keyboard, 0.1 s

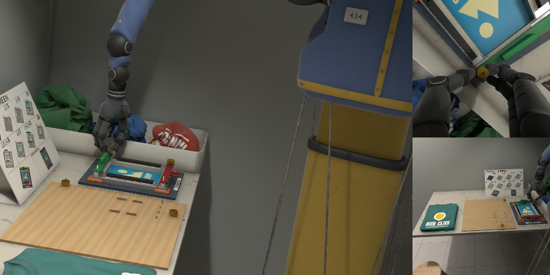R -232 727 2198, 0 100 0, -72 0 -70, 24, tips 0 -24 177, 15 22 178, -15 23 179. Camera 803, 4 28 96, 99 -15 0

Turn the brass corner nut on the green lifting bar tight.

> q11 x1
